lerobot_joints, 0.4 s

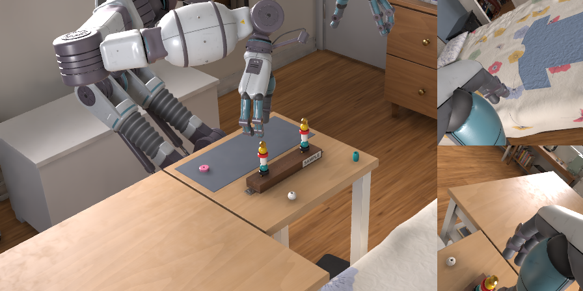R joints 149 71 -105 115 69 -115 122, 650 -483 173, 1 0 -100, 8 -100 0, 44, tips 21 26 153, 34 90 155, 9 91 154. L joints 134 25 -75 105 65 -98 75, 745 -51 268, 0 0 -100, -100 0 0, 119, tips 22 14 152, 30 -130 154, 6 -130 154. Torso joints 289. Camera 1356 -1842 1058, -44 73 -52, 87 48 -7
{"right_j1.pos": 149.4, "right_j2.pos": 70.7, "right_j3.pos": -104.7, "right_j4.pos": 115.5, "right_j5.pos": 69.2, "right_j6.pos": -115.1, "right_j7.pos": 121.7, "right_grip.pos": 37, "right_thumb_x.pos": 21.1, "right_thumb_y.pos": 25.8, "right_thumb_z.pos": 153.2, "right_index_x.pos": 33.7, "right_index_y.pos": 90.4, "right_index_z.pos": 154.8, "right_middle_x.pos": 9.2, "right_middle_y.pos": 90.8, "right_middle_z.pos": 154.4, "left_j1.pos": 133.7, "left_j2.pos": 25.3, "left_j3.pos": -75.1, "left_j4.pos": 105.3, "left_j5.pos": 65.1, "left_j6.pos": -98.0, "left_j7.pos": 74.7, "left_grip.pos": 100, "left_thumb_x.pos": 21.5, "left_thumb_y.pos": 13.5, "left_thumb_z.pos": 151.9, "left_index_x.pos": 29.9, "left_index_y.pos": -129.7, "left_index_z.pos": 153.6, "left_middle_x.pos": 5.8, "left_middle_y.pos": -130.2, "left_middle_z.pos": 154.5, "t1.pos": 288.7}

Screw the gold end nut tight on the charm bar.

{"right_j1.pos": 152.8, "right_j2.pos": 75.7, "right_j3.pos": -103.9, "right_j4.pos": 120.8, "right_j5.pos": 67.2, "right_j6.pos": -112.8, "right_j7.pos": 110.3, "right_grip.pos": 38, "right_thumb_x.pos": 21.2, "right_thumb_y.pos": 25.2, "right_thumb_z.pos": 153.3, "right_index_x.pos": 33.6, "right_index_y.pos": 90.4, "right_index_z.pos": 155.1, "right_middle_x.pos": 9.1, "right_middle_y.pos": 91.0, "right_middle_z.pos": 154.3, "left_j1.pos": 133.7, "left_j2.pos": 25.3, "left_j3.pos": -75.1, "left_j4.pos": 105.3, "left_j5.pos": 65.1, "left_j6.pos": -98.0, "left_j7.pos": 74.8, "left_grip.pos": 100, "left_thumb_x.pos": 21.5, "left_thumb_y.pos": 13.5, "left_thumb_z.pos": 151.9, "left_index_x.pos": 29.9, "left_index_y.pos": -129.7, "left_index_z.pos": 153.6, "left_middle_x.pos": 5.8, "left_middle_y.pos": -130.2, "left_middle_z.pos": 154.5, "t1.pos": 288.9}
